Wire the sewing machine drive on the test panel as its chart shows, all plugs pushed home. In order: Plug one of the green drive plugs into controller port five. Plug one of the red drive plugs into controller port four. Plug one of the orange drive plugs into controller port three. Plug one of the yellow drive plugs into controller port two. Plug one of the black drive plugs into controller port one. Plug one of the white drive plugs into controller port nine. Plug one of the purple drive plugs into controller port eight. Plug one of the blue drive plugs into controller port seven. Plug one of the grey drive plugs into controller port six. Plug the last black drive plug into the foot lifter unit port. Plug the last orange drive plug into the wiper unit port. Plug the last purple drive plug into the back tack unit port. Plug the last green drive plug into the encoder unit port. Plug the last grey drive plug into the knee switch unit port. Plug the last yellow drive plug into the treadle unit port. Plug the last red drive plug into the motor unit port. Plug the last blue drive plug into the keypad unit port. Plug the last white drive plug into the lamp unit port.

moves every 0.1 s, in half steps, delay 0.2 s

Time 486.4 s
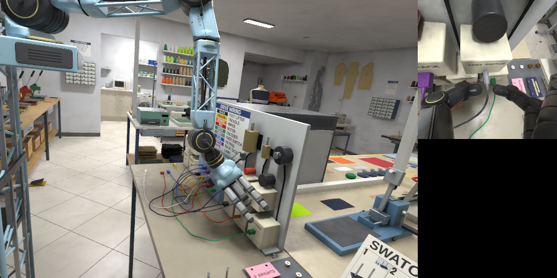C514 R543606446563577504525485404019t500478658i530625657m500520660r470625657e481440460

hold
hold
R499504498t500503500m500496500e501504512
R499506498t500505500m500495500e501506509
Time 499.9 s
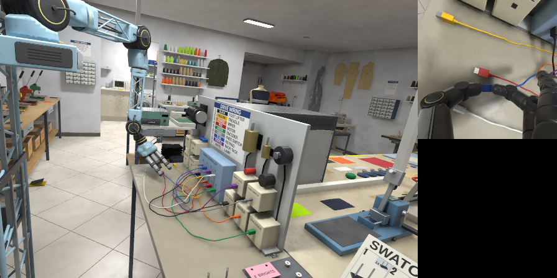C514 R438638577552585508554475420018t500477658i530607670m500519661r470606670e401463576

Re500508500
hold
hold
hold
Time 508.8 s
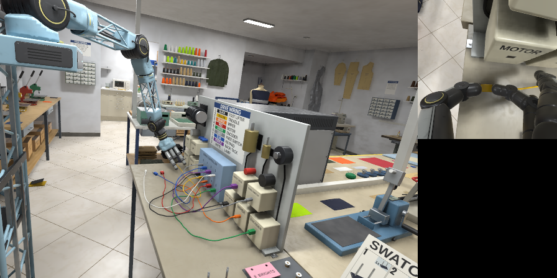C514 R459640621548587508541486410018t500477658i530605671m500519660r470605671e400474576

R496500498
R488500494497494500500
R478498486496488498500
R469498480495484496500
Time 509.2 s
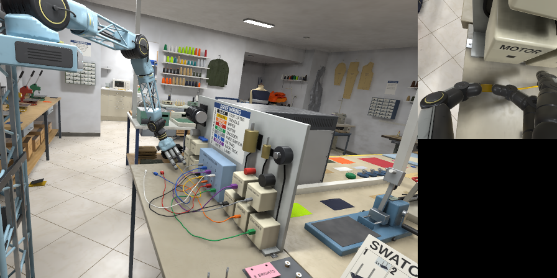C514 R459640620548587508541486410018t500477658i530607670m500519660r470606670e400474576

R458500475495482496500
R453500472494478495500
R451498468492476496500i500501499r500501500
R450498467492476496500e454492510
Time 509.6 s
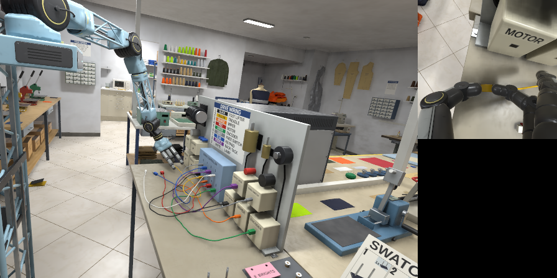C514 R452640616549587511551482416018t500477658i530607670m500519660r470606670e390473579

R458498471494480495500
R463502475494482495500t500503499i500498501m500495498r500498502
R471504486496486498500t500504498i500495503m500495497r500495503
R483512490i500493504m500494497r500494504
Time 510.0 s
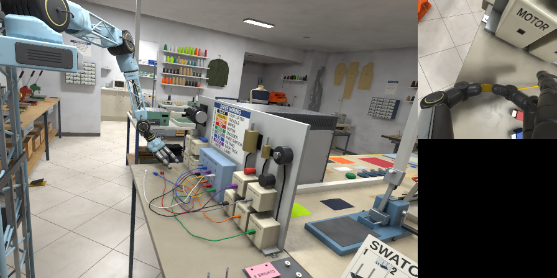C514 R443639610550586515563476426018t500477658i530608670m500519660r470608670e379471581

R495512496500498500500t500505498i500493504m500493496
Rt500503499i500494503m500495498r500496502
Rt500502499i500499500m500497498r500500499
R500500500i500503498m500496498r500503498
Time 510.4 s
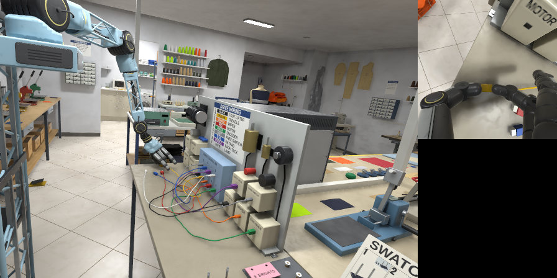C514 R439642609550585516567474430018t500477658i530601673m500519660r470602673e380471581

Ri500506497
Ri500506497r500504498
hold
Rt500501499i500500499m500498499
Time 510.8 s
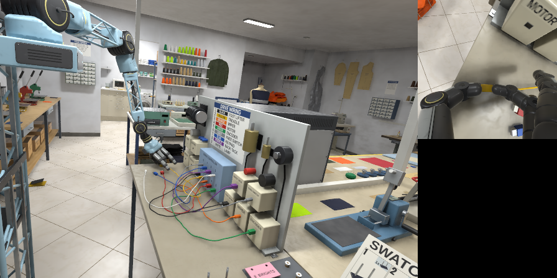C514 R439642609550585516567474430018t500477658i530603672m500519660r470604672e380471581

Rt500501500i500497501m500499500r500499501
Rt500499500m500501500
hold
Rt500498500m500502500r500499500
Rt500497500m500502500
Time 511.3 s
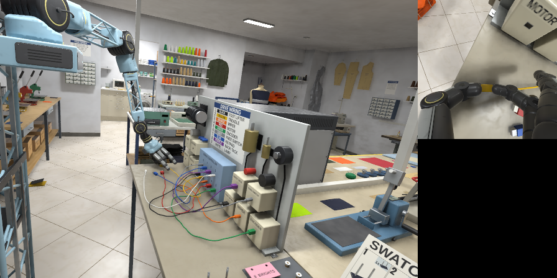C514 R439642609550585516567474430019t500477657i530603672m500519661r470605672e380471581

Rt500495500m500504500
Rt500495500
Rt500495500
hold
hold
